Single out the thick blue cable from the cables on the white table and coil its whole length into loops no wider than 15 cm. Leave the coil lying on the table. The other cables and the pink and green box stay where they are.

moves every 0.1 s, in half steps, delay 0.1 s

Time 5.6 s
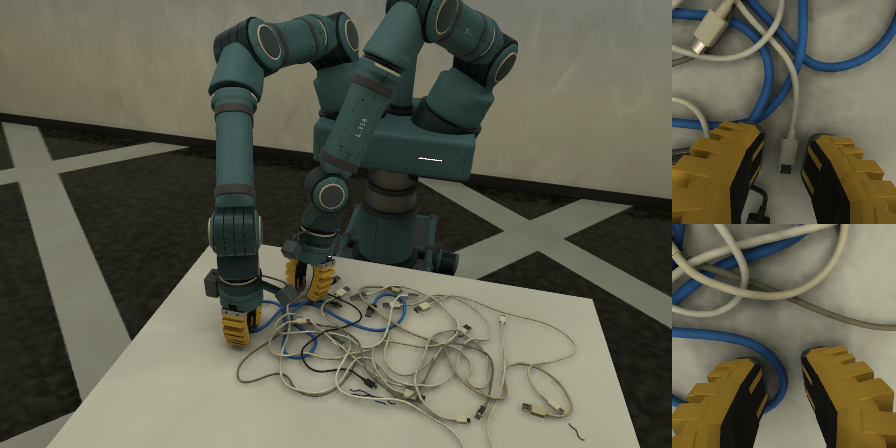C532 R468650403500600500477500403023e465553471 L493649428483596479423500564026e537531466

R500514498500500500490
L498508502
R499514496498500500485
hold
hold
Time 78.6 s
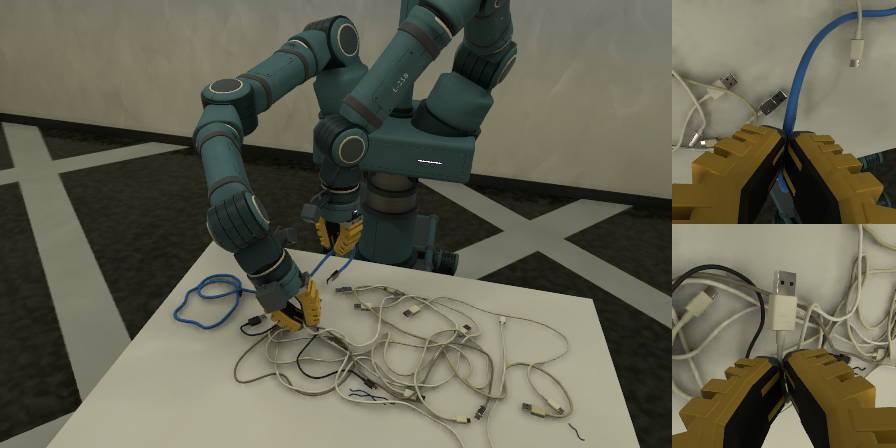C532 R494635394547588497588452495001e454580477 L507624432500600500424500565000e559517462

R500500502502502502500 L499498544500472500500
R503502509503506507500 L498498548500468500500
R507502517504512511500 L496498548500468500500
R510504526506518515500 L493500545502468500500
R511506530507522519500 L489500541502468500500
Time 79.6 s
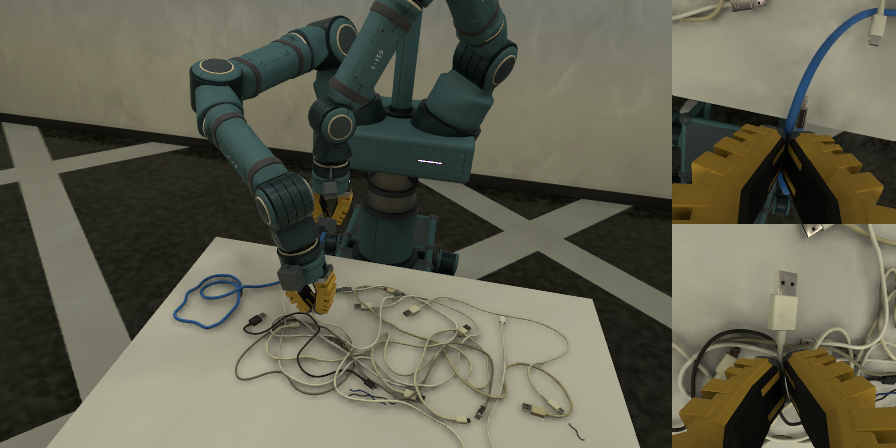C532 R498637406523597496591477464001e448572480 L502624454500600500401500514000e548507476

R513508534509524522500 L493500517500486500500
R510520528507522519500
R507530521506518515500
R506538515504512511500
R505540509503508509500
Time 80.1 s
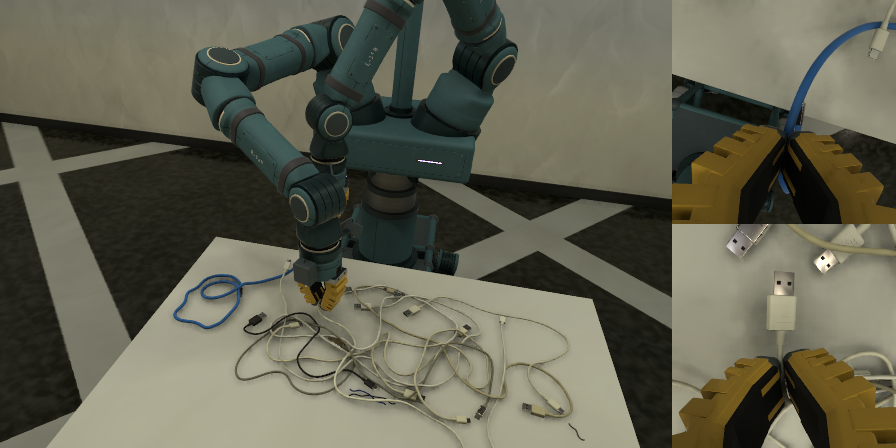C532 R501643414505600499584495446001e450566478 L501624457500600500400500506000e545507479

R501534506501506506500e509518495
R499524504499504506500e502516500
R500514502e502506500
Re505502497 L500500502
hold
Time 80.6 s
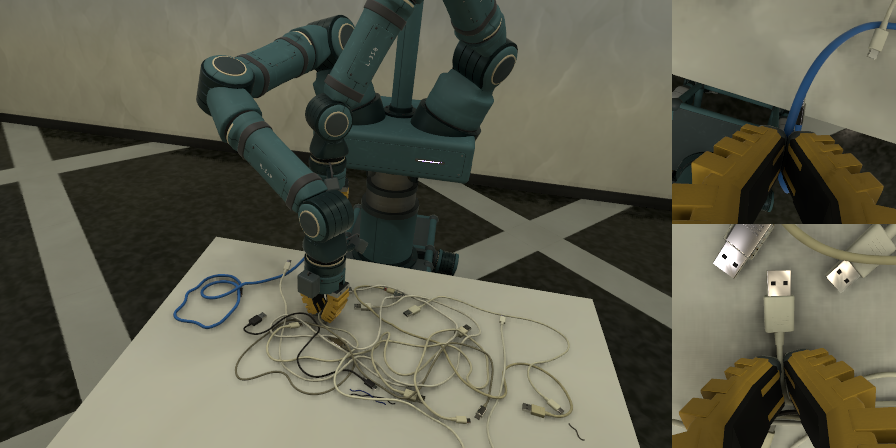C532 R501649415500600500582500443001e452570477 L501624457500600500400500506000e545506479

hold
hold
hold
hold
hold
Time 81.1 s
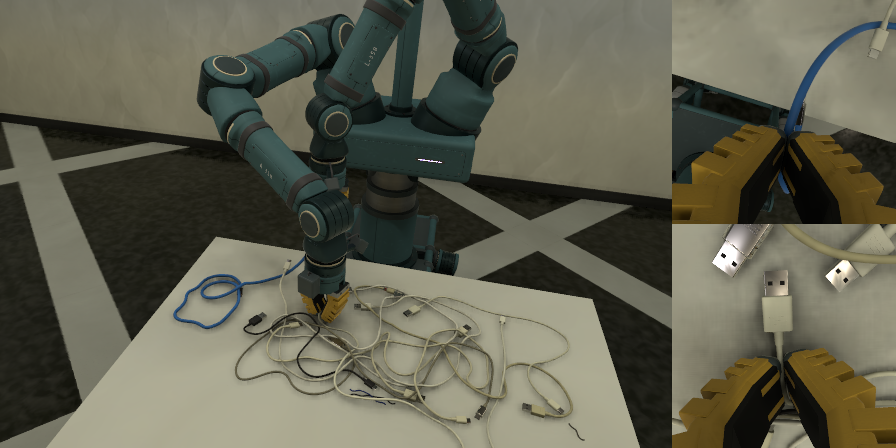C532 R501649415500600500582500443001e453570477 L501624457500600500400500506000e545506479

R500500500500502500515
hold
hold
hold
hold
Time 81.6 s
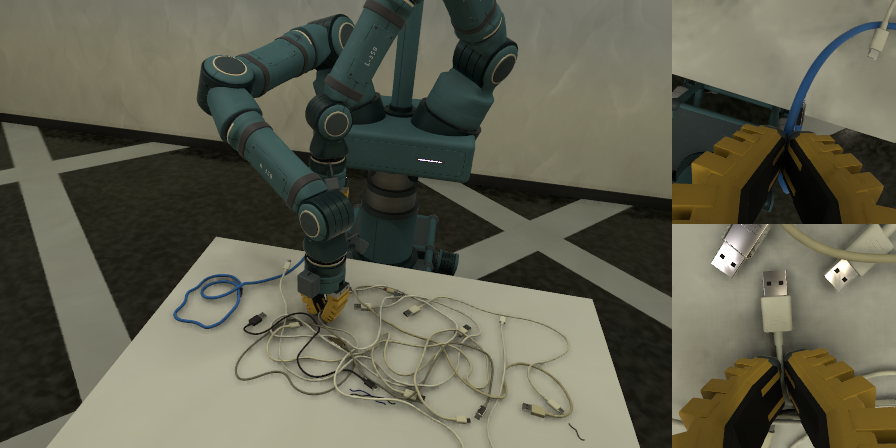C532 R502649415500600500582500442006e453570477 L501624457500600500400500506000e545506479

hold
hold
hold
hold
R498484502500498500500
R495464503500494500500
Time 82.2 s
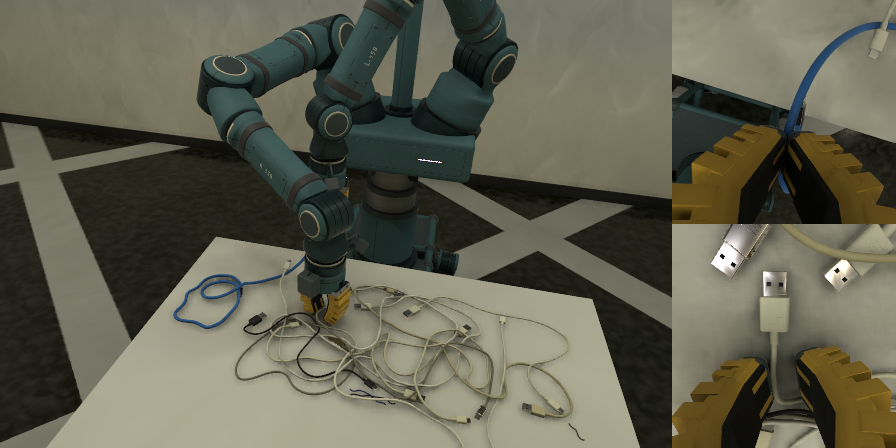C532 R501649415500600500582500442017e453570477 L501624457500600500400500506000e545506479

R485454508500486500500
R473456516500476500500
R457470527500464500500e459480528
R442486535500452500503e447488540
R437498538502448500500e448490542
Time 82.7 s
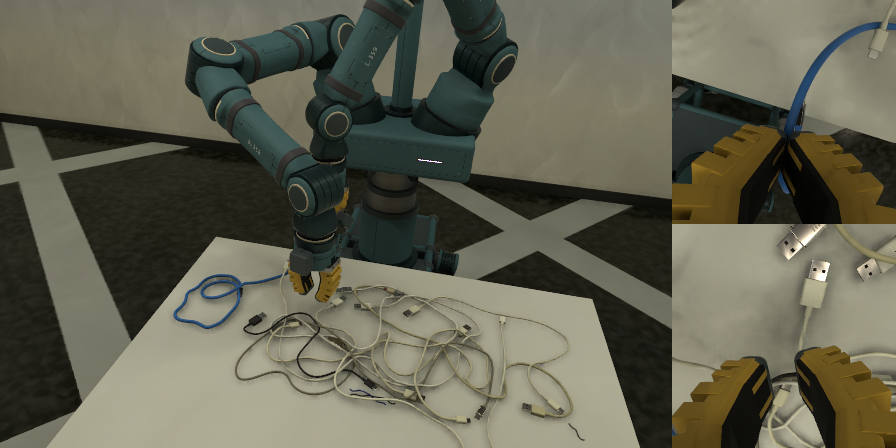C532 R495639418500600499591500458017e446562481 L501624457500600500400500506000e545506479

R440500535502450500500e455492539
R455514529500462498500
R470528519500476498500
R482536511502486500500
R491534507500492502478
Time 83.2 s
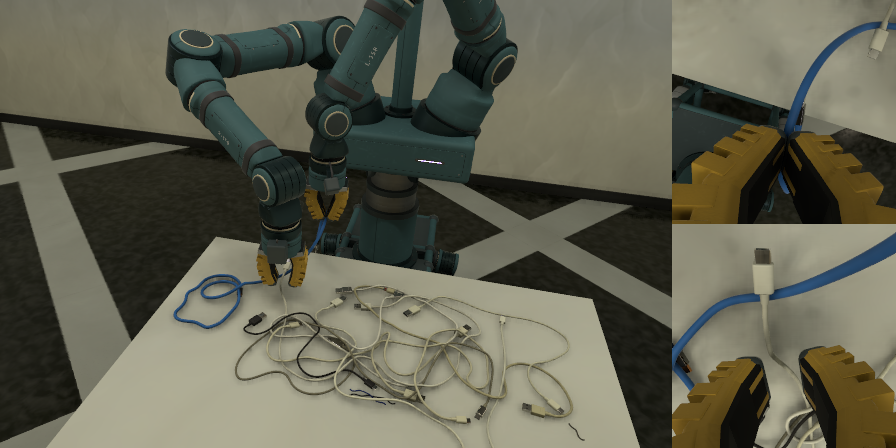C532 R481643427501600500600499497022e435563491 L501624457500600500400500506000e545506479

R495522503
R500508502500500500500
hold
hold
hold
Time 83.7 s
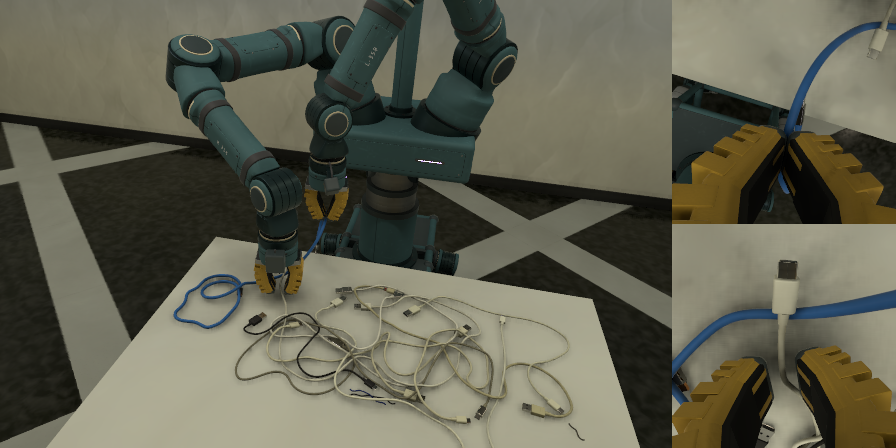C532 R481647428500600500600500500001e435564491 L501624457500600500400500506000e545506479

hold
hold
hold
hold
hold
